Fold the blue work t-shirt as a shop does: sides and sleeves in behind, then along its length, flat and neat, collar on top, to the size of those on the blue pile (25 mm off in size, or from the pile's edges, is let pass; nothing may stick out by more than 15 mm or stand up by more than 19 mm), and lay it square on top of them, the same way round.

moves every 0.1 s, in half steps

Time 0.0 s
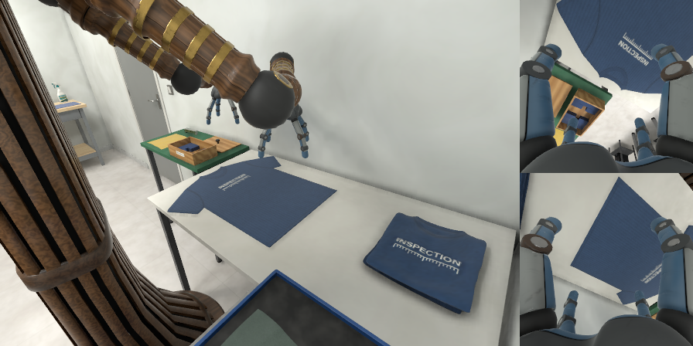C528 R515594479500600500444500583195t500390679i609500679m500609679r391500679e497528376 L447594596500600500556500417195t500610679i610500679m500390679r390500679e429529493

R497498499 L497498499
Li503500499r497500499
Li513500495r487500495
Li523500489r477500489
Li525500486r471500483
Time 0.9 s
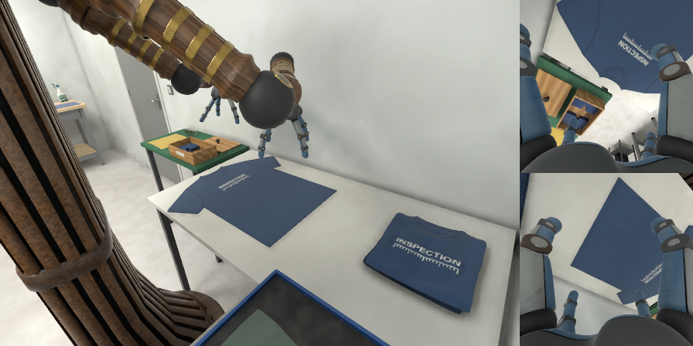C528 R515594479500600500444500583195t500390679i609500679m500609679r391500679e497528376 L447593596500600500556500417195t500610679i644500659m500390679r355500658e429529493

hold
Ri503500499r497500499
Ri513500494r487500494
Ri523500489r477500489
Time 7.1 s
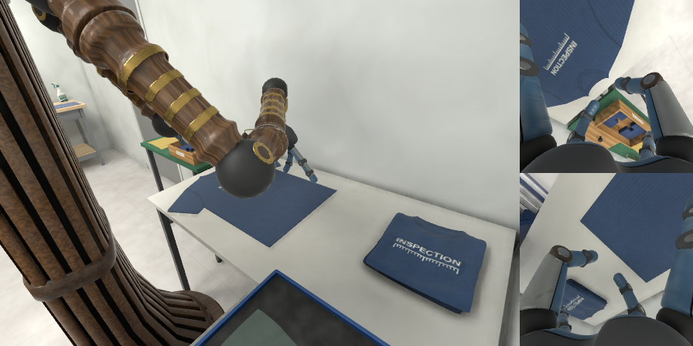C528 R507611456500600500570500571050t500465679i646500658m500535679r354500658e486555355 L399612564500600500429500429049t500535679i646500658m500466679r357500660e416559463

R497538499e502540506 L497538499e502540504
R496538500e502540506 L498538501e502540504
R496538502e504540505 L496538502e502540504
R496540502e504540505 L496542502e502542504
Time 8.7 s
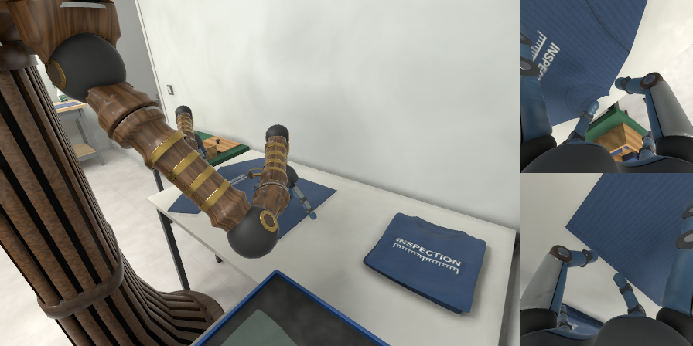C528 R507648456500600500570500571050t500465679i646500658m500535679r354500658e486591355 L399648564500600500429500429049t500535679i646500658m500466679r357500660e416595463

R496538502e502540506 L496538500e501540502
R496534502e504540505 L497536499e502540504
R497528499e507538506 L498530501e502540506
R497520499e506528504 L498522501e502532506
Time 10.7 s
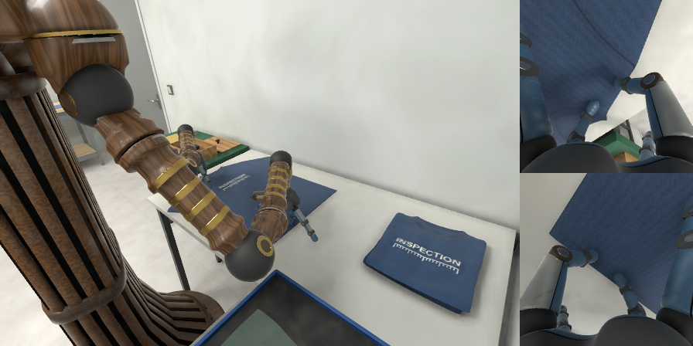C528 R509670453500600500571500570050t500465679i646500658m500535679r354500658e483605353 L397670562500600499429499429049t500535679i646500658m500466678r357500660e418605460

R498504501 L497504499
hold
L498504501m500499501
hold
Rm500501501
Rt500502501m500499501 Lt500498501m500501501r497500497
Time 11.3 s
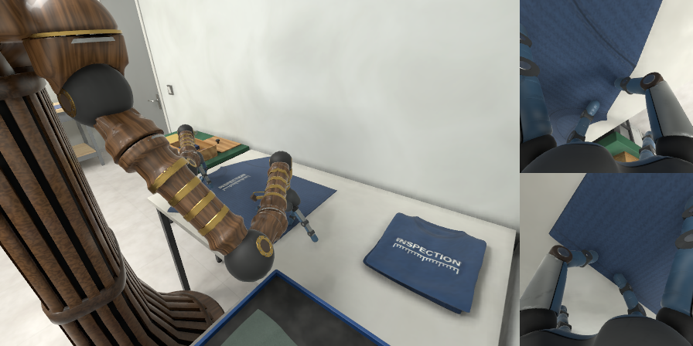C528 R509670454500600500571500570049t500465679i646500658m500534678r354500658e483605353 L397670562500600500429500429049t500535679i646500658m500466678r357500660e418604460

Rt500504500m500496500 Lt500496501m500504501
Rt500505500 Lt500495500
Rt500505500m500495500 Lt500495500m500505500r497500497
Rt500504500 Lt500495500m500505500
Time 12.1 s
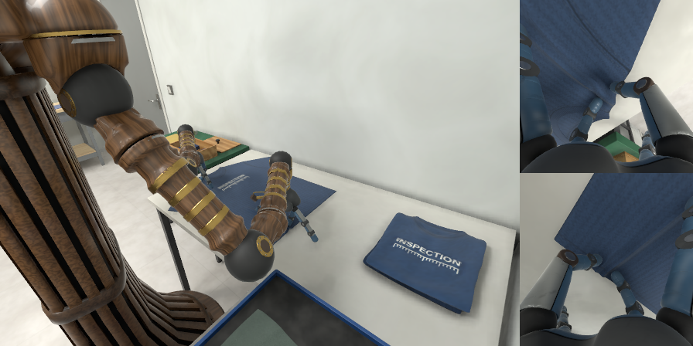C528 R509670454500600500571500570032t500475678i646500658m500527678r354500658e483605353 L397670561500600499429500429029t500524679i646500658m500475678r358500661e418605460

Rt500504501m500496501 Lt500496500
Rt500504501m500496501 Lt500496501m500504501
Rt500505500m500495500 Lt500496501
Rt500505500m500495500 Lt500496501m500504501
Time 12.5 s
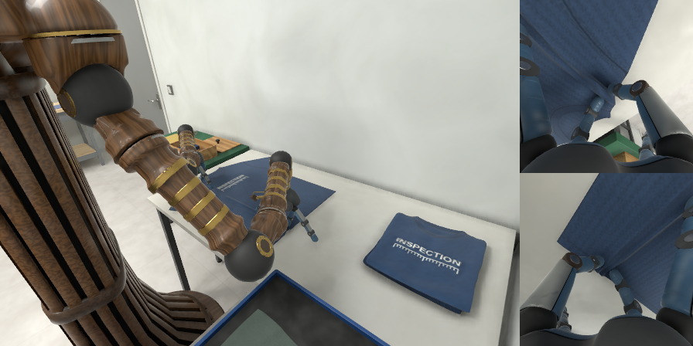C528 R509670454500600500571500570020t500481679i646500658m500521679r354500658e483605353 L397670561500600499429500429017t500517679i646500658m500480679r358500661e418604460

Rt500505500m500495500 Lt500495500m500505500
Rt500505500m499495500 Lt500495500m500505500
Rt500505500m499495500 Lt500495500m500505500
Rt500505500m499495500 Lt500495500m500504500
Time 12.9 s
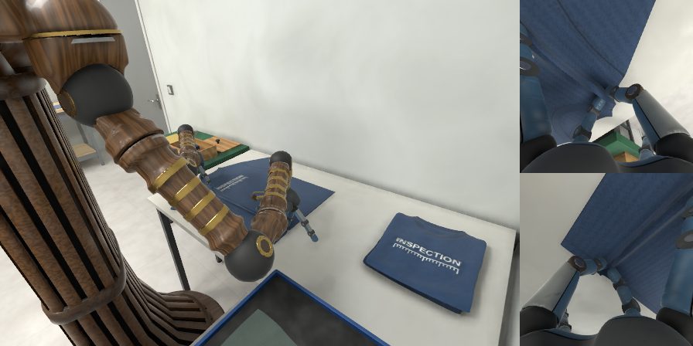C528 R509670454500600500571500570008t500488679i646500658m500516679r354500658e483605353 L397670562500600499429500429005t500511679i646500658m500486679r358500661e418604460

Rt500505500m500495500 Lt500495500m500504500
Rt500505500m500494500 Lt500498500m500503500
Rt500503499m500498499 Lt500491495i498500502m500513493r498500498
Rt500510494i497500502m499485491r503500502 Lt500482488i494500505m500526483r501500501
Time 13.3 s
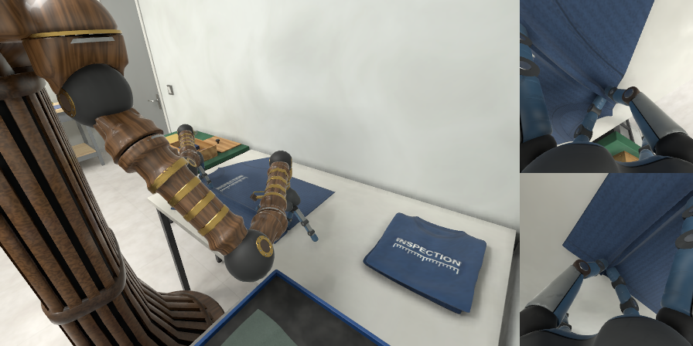C528 R509670454500600500571500570003t500491680i646500658m501513680r354500658e483605353 L397670561500600500429500429002t500509680i646500658m500487679r358500661e418604460

Rt500520488i492500506m499472482r508500506 Lt500475483i493500506m500534475r505500504
Rt500525483m499464474 Li492500506r507500506
Ri492500506m499465475r508500506 Li492500506r508500506
Ri492500506r508500506 Li492500506r507500505
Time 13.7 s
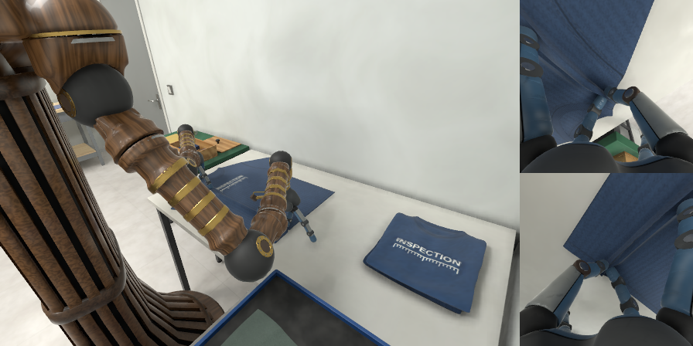C528 R509670454500600500571500570000t500492679i639500663m501512679r361500663e483605353 L397670561500600499429500429001t500508679i638500664m500488679r363500666e418604460

Ri492500505r508500505 Li492500505r505500503
Ri492500505r508500505 Li492500505
Ri492500505r508500505 Li492500505r499500499
Ri493500504r507500504 Li492500505
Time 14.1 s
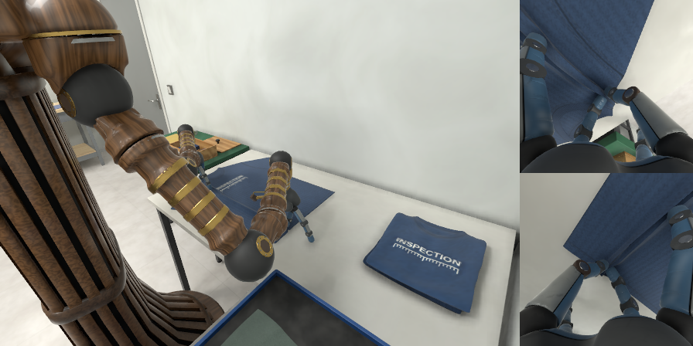C528 R509670454500600500571500570000t500492679i629500670m501512679r372500670e483605353 L397670561500600499429499429000t500508679i628500671m500488679r375500674e418604460

Ri493500504r507500504 Li492500505
Ri493500504r507500504 Li494500503
Ri494500503r506500503
Ri494500503r506500503
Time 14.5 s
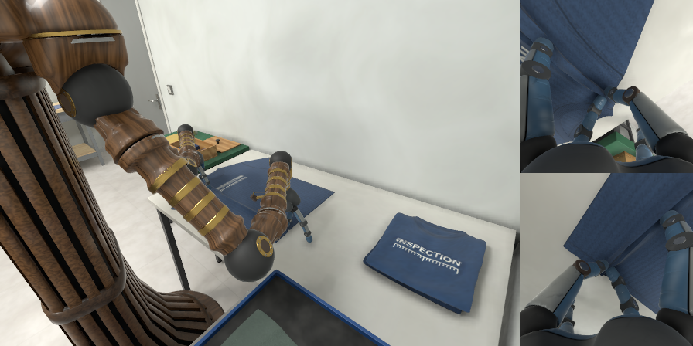C528 R509670454500600500571500570000t500492679i621500674m501512679r380500674e483605353 L397670561500600499429500429000t500508679i621500675m500488679r376500674e418604461

Ri495500503r505500503 Li497500501
Li496500502
Li496500502
Li496500502
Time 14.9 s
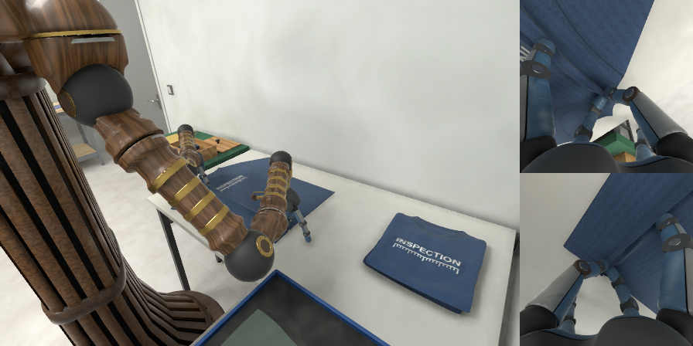C528 R509670454500600500571500570000t500492679i616500677m501512679r384500677e483605353 L397670561500600499429500429000t500508679i618500676m500488678r376500674e418604461

hold
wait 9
R502494504 L500498504
R506484508 L504488509
R509476511 L510478513
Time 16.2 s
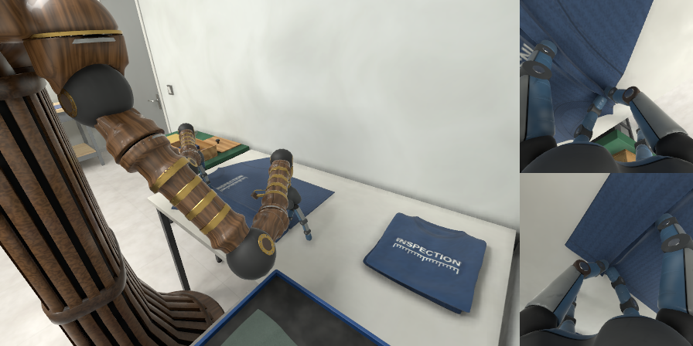C528 R510668455500600500571501570000t500492679i616500677m501512679r385500677e484604354 L398668563500600499429499429000t500508679i616500677m500488678r376500674e418604461

R512470512 L512470514
R512466514 L511466517
R513464516 L512464519
R514462518 L515464520e517488521
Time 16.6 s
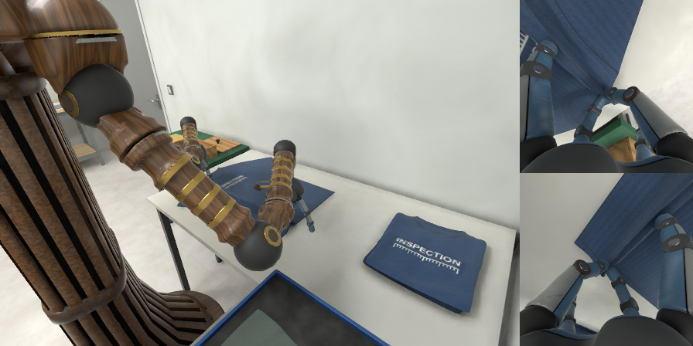C528 R513660458500600499571501570000t500492679i616500677m501512679r385500677e487602357 L402661567500600499429499429000t500508679i616500677m500488678r376500674e420603465

R516460517 L515464520e533472523
R516460517 L517462519e549456523
R516460517e529476518 L517462519e554448525
R516462517e540464513 L514462518e549448525
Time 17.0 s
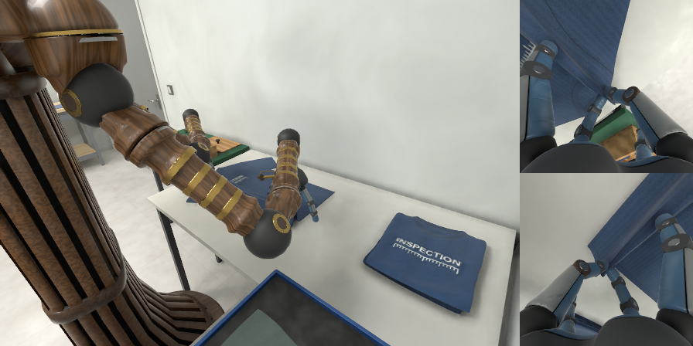C528 R517652462500600499571501570000t500492679i616500677m501512679r385500677e493598361 L406652571500600499429500429000t500508679i616500677m500488678r376500674e430595470

R515462515e546454511 L514464518e535462522
R513464516e536462513 L511466517e523474519
R511468515e524474516 L511470515e525468518
R509472511e522476512 L508474514e528462516
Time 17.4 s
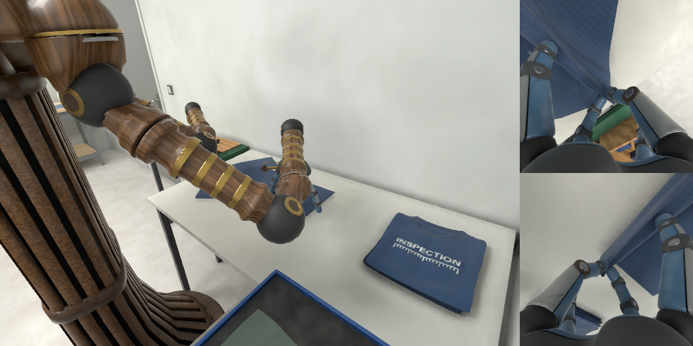C528 R521645465500600499571501570000t500492679i616500677m501512679r385500677e500590364 L409645574500600499429500429000t500508679i616500677m500488678r376500674e437587475

R508478508e523474508 L507478512e525466513
R504486505e515484505 L505486507501500502500e514482507
Re506494504 L499496503e505494502
hold
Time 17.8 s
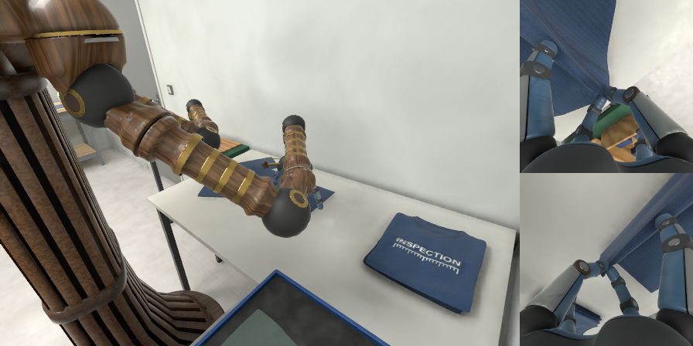C528 R522643466500600499571501570000t500492679i616500677m501512679r385500677e504586365 L410643575499600500429499429000t500508679i616500677m500488678r376500674e440583476

hold
hold
hold
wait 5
R502488506 L502490506
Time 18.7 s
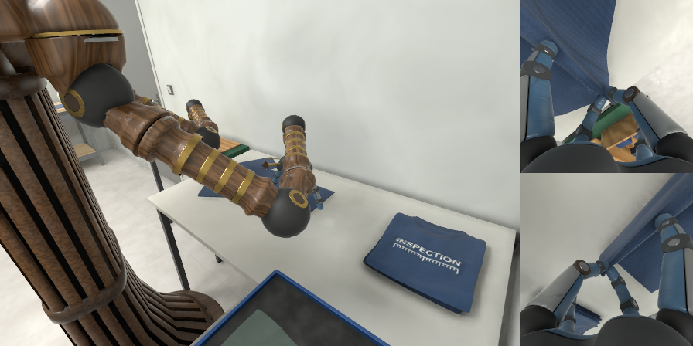C528 R522643466500600500571500570000t500492679i616500677m501512679r385500677e503586364 L410643575499600500429499429000t500508679i616500677m500488678r376500674e440583476

R507478512 L509480511
R512472514 L513474516
R513470516e527464517 L514470518
R517464519e537444515 L515466520e524460522
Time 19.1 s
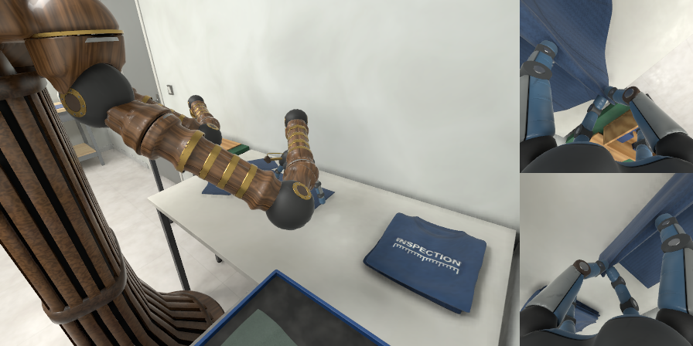C528 R524638468500600499571501570000t500492679i616500677m501512679r385500677e507582367 L412639578499600500429499429000t500508679i616500677m500488678r376500674e442580479

R517460521e532450519 L517462521e534440525
R518458523e523466525 L520460522r495500497e527450523
R520458522e518474527 L518458523e516468524
R520456522e518470527 L519458525
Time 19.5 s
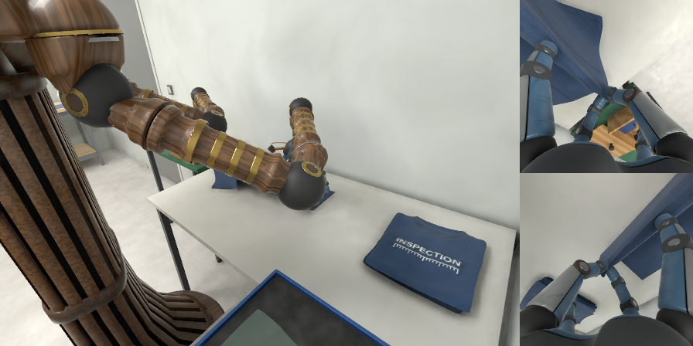C528 R529630473500600499571501570000t500492679i616500677m501512679r385500677e513573372 L417630582499600500429499429000t500508679i616500677m500488678r375500673e447570484

R520456522e525454524 L519458525
R520456522e530440524 L519458525
R520456522e523448525 L521458524e518454523
R520458522e515464526 L520460522e523436523
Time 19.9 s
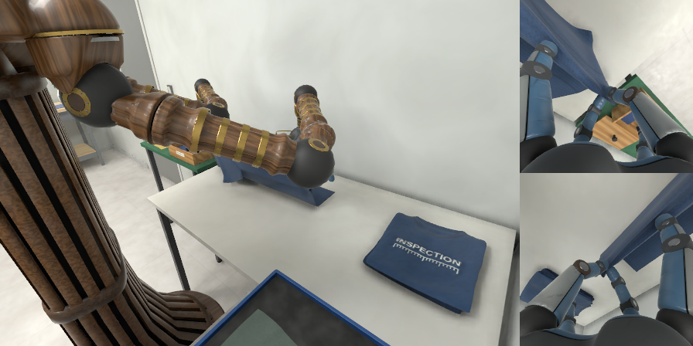C528 R535620478500600499571501570000t500492679i616500677m501512679r385500677e518562376 L423620588499600499429499429000t500508679i616500677m500488678r371500671e451562489

R517462521e512474528 L517462521e517448521
R517462519 L515464520
R514466518 L514468518
R512470514 L513472516
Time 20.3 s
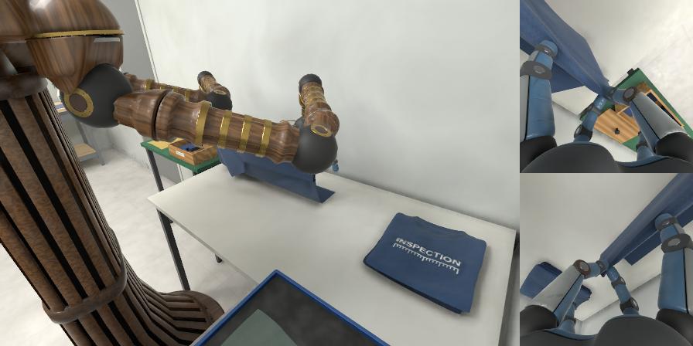C528 R539612483500600499571501570000t500492679i616500677m501512679r385500677e520557381 L427612593499600500429499429000t500508679i616500677m500488679r371500671e453554493

R507476512 L510476513
R503486507 L503486507
hold
hold
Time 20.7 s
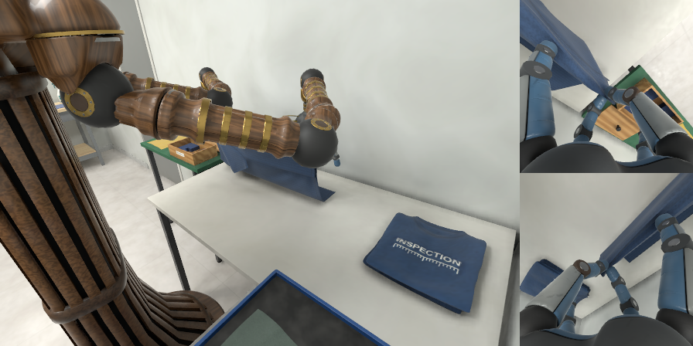C528 R540609485500600499571501570000t500492679i616500677m501512679r385500677e521555384 L429609594499600499429499429000t500508679i616500677m500488679r371500671e454552494

hold
hold
hold
hold
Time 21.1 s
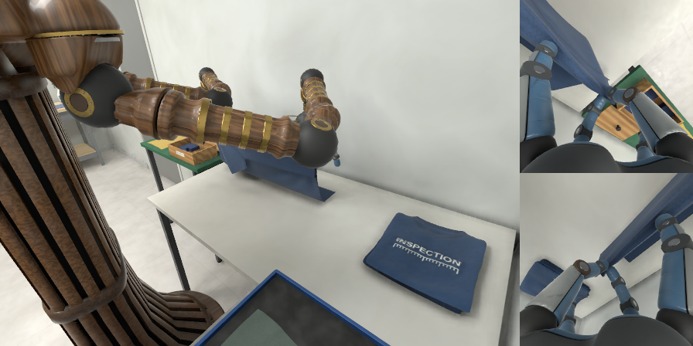C528 R540609484500600500571501570000t500492679i616500677m501512679r385500677e521555383 L429609594499600500429499429000t500508679i616500677m500488679r371500671e454552494

R497496499
hold
hold
R497498499
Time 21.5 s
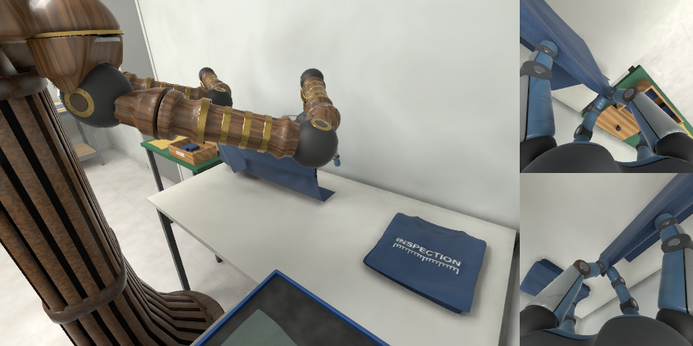C528 R540609484500600500571500570000t500492679i616500677m501512679r385500677e521555383 L429609594499600500429499429000t500508679i616500677m500488679r371500671e454552494

hold
hold
hold
hold
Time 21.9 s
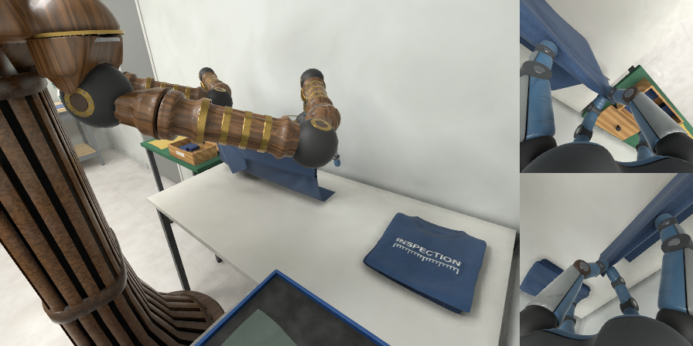C528 R540609484500600500571501570000t500492679i616500677m501512679r385500677e521555383 L429609594499600500429499429000t500508679i616500677m500488679r371500671e454552494

hold
hold
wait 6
R497498499 L497500499
R494498492 L494500492
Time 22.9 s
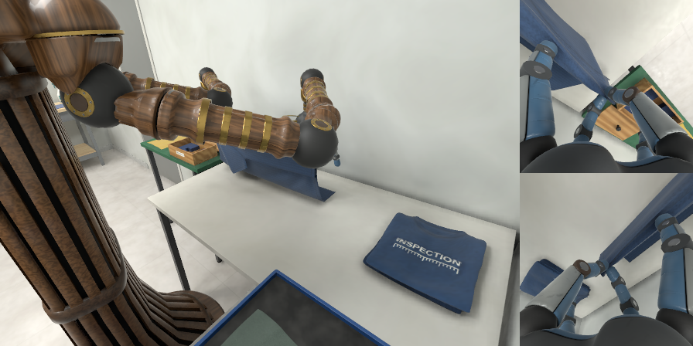C528 R540609484500600500571501570000t500492679i616500677m501512679r385500677e521555383 L429610594499600500429499429000t500508679i616500677m500488679r371500671e454552494

R492500482501500497500 L492500482501500497500
R492500475e501496476 L490500476
R489500474502500499500e504484474 L491500473
R490502472e506478472 L489502474502500499500
